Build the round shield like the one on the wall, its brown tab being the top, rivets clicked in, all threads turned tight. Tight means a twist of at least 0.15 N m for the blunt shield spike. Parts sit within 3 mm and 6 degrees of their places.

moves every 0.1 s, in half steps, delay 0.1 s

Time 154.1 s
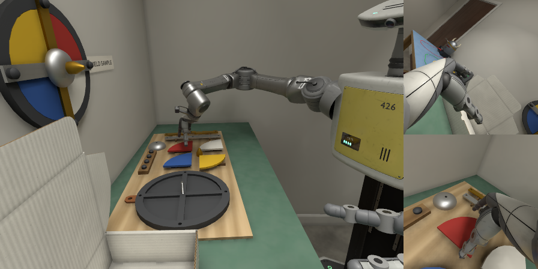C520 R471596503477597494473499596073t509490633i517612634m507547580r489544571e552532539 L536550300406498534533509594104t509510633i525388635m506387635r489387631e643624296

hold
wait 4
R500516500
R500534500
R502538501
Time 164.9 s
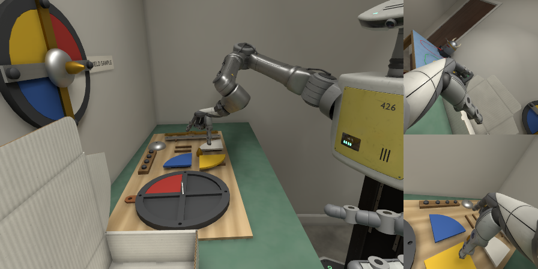C520 R492580472469595501431477568074t509490633i517613634m507547580r489543571e547505527 L536550300406498534533509594104t509510633i525388635m506387635r489387631e643624295

R538498585504480470500
R536498578493480483500
R534498573479482495500
R534498571469482504500
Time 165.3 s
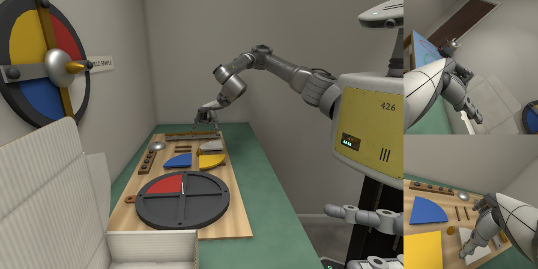C520 R499580489486599497419490557074t509490633i517613634m507547580r489543571e572508543 L536550300406498534533509594104t509510633i525388635m506387635r489387631e643624295

R534498571466482507500e664540540
R532502566465482509500e650542525
R528504561465482509500
R526514554464484511500
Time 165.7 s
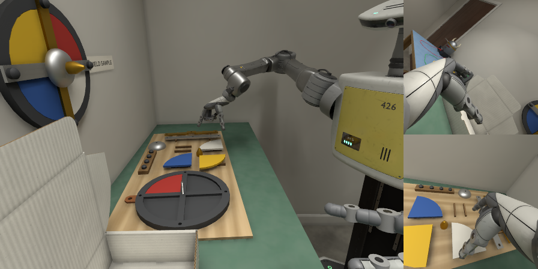C520 R506580502484595472412499548074t509490633i517613634m507547580r489543571e604516552 L536550300406498534533509594104t509510633i525388635m506387635r489387631e643624296

R523522548464486511500
R518526538468490512500
R512526527475492510500e539524499
R506516513485496507500e515514499
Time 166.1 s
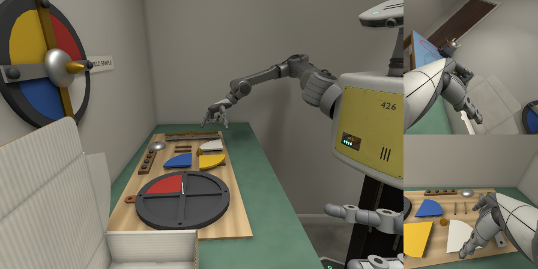C520 R510584510480584450408502539074t509490633i517613634m507547580r489543571e622521552 L536550300406498534533509594104t509510633i525388635m506387635r489387631e643624296

R502506505
hold
hold
hold
hold
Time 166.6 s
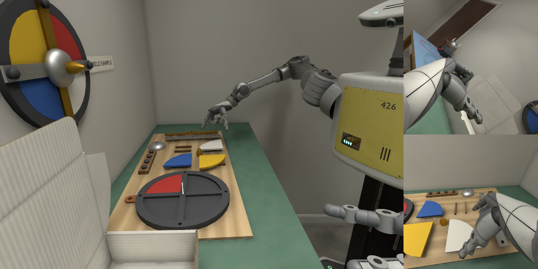C520 R510586511479582446408502538074t509490633i517613634m507547580r489543571e624523552 L536550300406498534533509594104t509510633i525388635m506387635r489387631e643624296

R503498497
R504498495
hold
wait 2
R498514487
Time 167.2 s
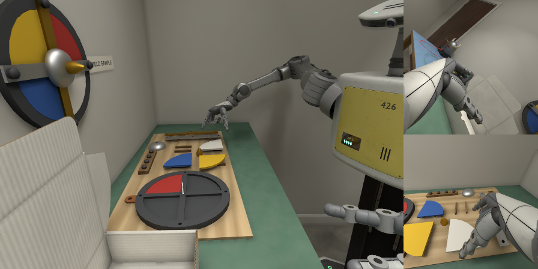C520 R510586511479582446408502538074t509490633i517613634m507547580r489543571e624523552 L536550300406498534533509594104t509510633i525388635m506387635r489387631e643624296

R492532474e457470502
R488544466e436454501
R490548469503498499500
R494546475
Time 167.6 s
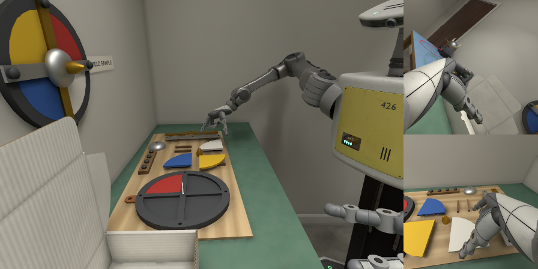C520 R508592507479582446408502538074t509490633i517613634m507547580r489543571e617518552 L536550300406498533533509594104t509510633i525388635m506387635r489387631e643624296

R497544484
R500536494
R503526499
R502514501
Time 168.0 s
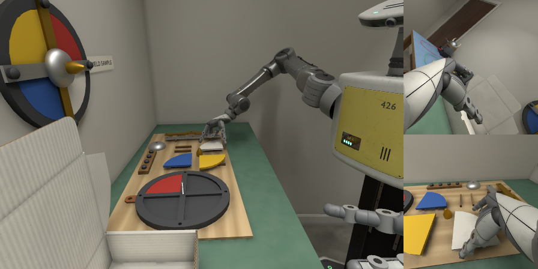C520 R507601503480582446407502537074t509490633i517613634m507547580r489543571e606514552 L536550300406498534533509594104t509510633i525388635m506387635r489387631e643624296

hold
hold
Rt501504501i500498501
Rt501508501i499495501
Ri499492501
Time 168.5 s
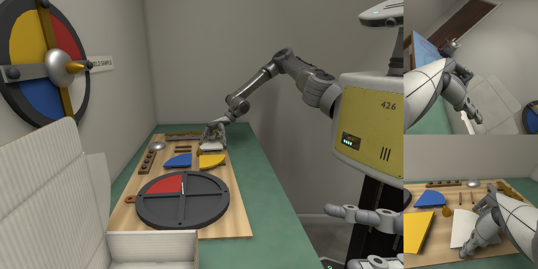C520 R507603503480582447407502537072t509491633i517612634m507547580r489543571e605514552 L536550300406498534533509594104t509510633i525388635m506387635r489387631e643624296

Ri500493501
Rt500501500i500498500
Rt500506501i500495501m500500498r500500499
Rt500509502i500493502m500500496r500500497
